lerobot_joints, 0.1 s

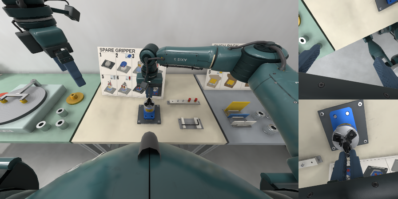R joints 94 13 -97 85 -86 84 72, 470 1 980, 1 1 -100, 0 100 1, 8. L joints 123 56 -93 113 -64 106 19, 370 239 1174, 0 2 -100, -65 -76 -1, 110. Torso joints 421. Base. Head 0 48. Camera 108 0 1347, 67 0 -74, 0 -100 0
{"right_j1.pos": 93.8, "right_j2.pos": 12.9, "right_j3.pos": -96.6, "right_j4.pos": 85.1, "right_j5.pos": -85.9, "right_j6.pos": 83.8, "right_j7.pos": 71.9, "right_grip.pos": 8, "left_j1.pos": 122.7, "left_j2.pos": 56.1, "left_j3.pos": -93.2, "left_j4.pos": 112.8, "left_j5.pos": -63.7, "left_j6.pos": 105.6, "left_j7.pos": 19.0, "left_grip.pos": 100, "t1.pos": 421.3, "forward.pos": 0.0, "left.pos": 0.0, "turn_left.pos": 0.0, "pan.pos": 0.1, "tilt.pos": 48.0}

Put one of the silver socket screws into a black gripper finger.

{"right_j1.pos": 93.3, "right_j2.pos": 13.2, "right_j3.pos": -96.8, "right_j4.pos": 85.3, "right_j5.pos": -86.4, "right_j6.pos": 83.1, "right_j7.pos": 72.0, "right_grip.pos": 0, "left_j1.pos": 122.7, "left_j2.pos": 56.1, "left_j3.pos": -93.2, "left_j4.pos": 112.8, "left_j5.pos": -63.7, "left_j6.pos": 105.6, "left_j7.pos": 19.0, "left_grip.pos": 100, "t1.pos": 421.3, "forward.pos": 0.0, "left.pos": 0.0, "turn_left.pos": 0.0, "pan.pos": 0.2, "tilt.pos": 48.0}
